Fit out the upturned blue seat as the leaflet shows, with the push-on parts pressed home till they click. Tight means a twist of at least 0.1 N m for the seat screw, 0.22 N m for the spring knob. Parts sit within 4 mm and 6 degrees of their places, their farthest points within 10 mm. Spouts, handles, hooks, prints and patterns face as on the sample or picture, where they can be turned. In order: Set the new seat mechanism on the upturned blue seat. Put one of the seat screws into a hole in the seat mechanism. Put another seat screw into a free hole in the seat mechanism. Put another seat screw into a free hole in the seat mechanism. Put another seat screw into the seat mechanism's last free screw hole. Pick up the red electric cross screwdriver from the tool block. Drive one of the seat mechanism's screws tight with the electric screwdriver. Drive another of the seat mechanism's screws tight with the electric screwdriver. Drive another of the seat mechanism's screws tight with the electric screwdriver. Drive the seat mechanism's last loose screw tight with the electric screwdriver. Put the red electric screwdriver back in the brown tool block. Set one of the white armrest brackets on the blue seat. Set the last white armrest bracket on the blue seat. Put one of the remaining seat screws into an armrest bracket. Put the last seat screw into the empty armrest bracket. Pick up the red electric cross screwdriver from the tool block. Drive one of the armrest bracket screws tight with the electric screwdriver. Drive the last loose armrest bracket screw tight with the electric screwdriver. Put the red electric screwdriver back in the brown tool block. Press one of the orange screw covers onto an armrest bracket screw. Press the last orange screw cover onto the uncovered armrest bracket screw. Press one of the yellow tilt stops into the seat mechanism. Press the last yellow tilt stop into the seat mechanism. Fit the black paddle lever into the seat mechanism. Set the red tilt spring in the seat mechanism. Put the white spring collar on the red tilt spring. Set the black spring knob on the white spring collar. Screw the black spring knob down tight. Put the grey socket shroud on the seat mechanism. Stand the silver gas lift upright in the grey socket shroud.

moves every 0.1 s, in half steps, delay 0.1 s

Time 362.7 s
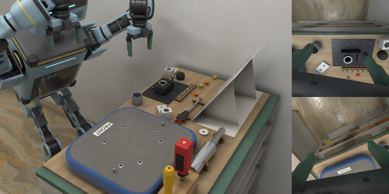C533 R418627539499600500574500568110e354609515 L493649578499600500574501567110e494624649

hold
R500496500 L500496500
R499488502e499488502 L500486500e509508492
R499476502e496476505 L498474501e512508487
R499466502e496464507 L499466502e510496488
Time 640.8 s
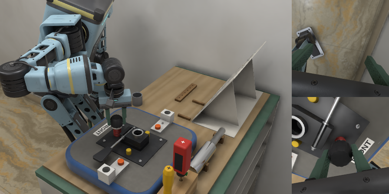C533 R473673471499600501401500483045e396619459 L413831674497599510555494583110e427701674

R500500500500498500500
hold
R500496500
R500482500e500508500
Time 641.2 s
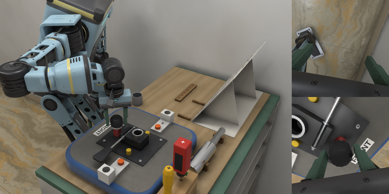C533 R473673471499600501402500483054e396619459 L413831674497599510555494583110e427701674

R501462502
R503436509500498500500
R508422521500496500500
R523442551500490500500
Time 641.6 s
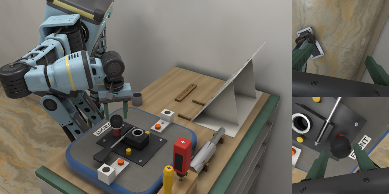C533 R473665471500600501402500482054e397620459 L413831673497599510555494583110e427701674

R536474575500484500511
R541508587500480500500
R540530589500480500500
R538540589502482501500
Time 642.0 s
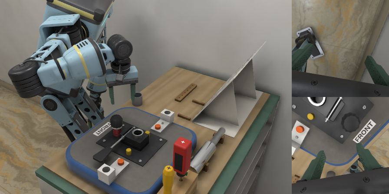C533 R479658486500600501404500471065e409618456 L413831674497599510555494583110e427701674

R540542591502482501500
R538542591500480500500
R535542592501480498500e596498508
R529540592501480498500
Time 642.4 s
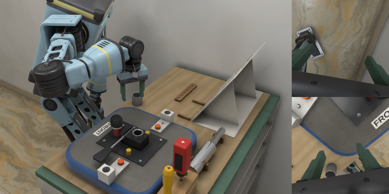C533 R487667505499600500409499458065e429617455 L413831673497599510555494583110e427701674

R520540594501480498500
R507542596502480501500
R499540596502480501500e592512534
R492538591501482498500e589510539
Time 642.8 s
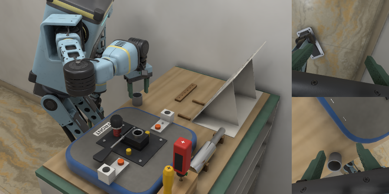C533 R491675525499600500416500445065e450619460 L413831673497599510555494583110e426701673

R484532581501484498500
R484524562502488501500
R487516542502492501500
R494508521
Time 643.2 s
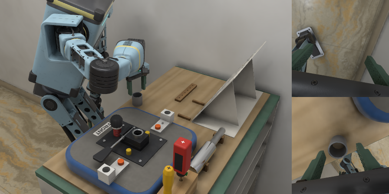C533 R488683542499600500424500436065e466621468 L413831674497599510555494583110e427701674

R498504506500498500500
hold
hold
hold
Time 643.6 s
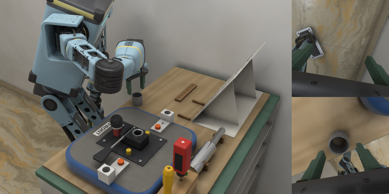C533 R487684545499600501425500434065e469622470 L413831674497599510555494583110e427701674

hold
R502510501
R506524500501502498500
R506538500
R502546501500502500500
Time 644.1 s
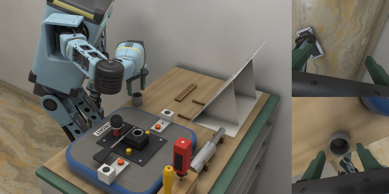C533 R488686545500600501424500434065e469624470 L413831674497599510555494583110e427701674

R500540500
R500530500
R502518501
hold
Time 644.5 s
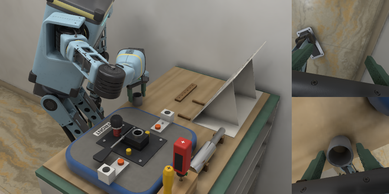C533 R488694545500600501424500435065e469628471 L413831673497599510555494583110e427701674

R500502500
R500500500500500500460
R500500500500500500460
R500500500500500500460
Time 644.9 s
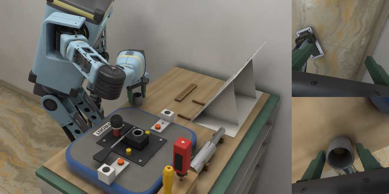C533 R488696545500600501424500435062e469629471 L413831674497599510555494583110e427701674

R500500500500500500460
R500500500500500500490
R500500500500500500490
R500500500500500500490
hold
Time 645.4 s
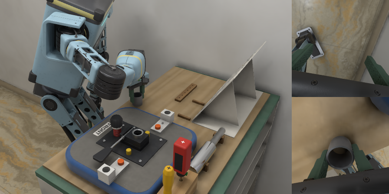C533 R488695545500600501424500435047e469629471 L413831674497599510555494583110e427701674

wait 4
R503484488
R506466475
R512448453e459462471
R515438436e442454464
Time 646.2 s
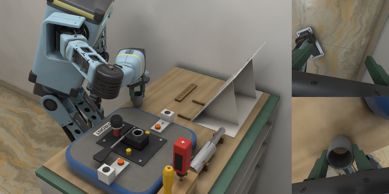C533 R489692543500600501424500435047e467627469 L413831674497599510555494583110e427701674

R515430423
R510430417
R499434412
R488440409
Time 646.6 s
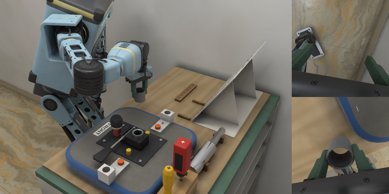C533 R492676525500600501424501435047e447617459 L413831674497599510555494583110e427701674

R474448405
R464456404
R460460404
R457462406
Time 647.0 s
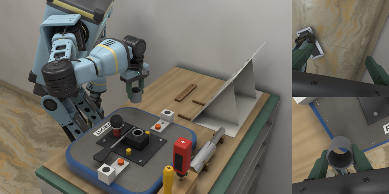C533 R488666507500600502424501435047e429617455 L413831674497599510555494583110e427701674

R455462407
R455464407e414512508
R456464410e428516512
R462470418500500500500
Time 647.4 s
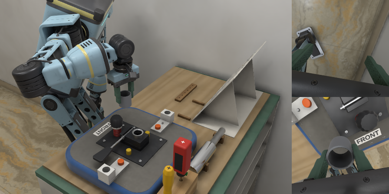C533 R477657484500600502424502435047e405619457 L413831674497599510555494583110e427701674

R473492442
R485512466
R494514486
hold
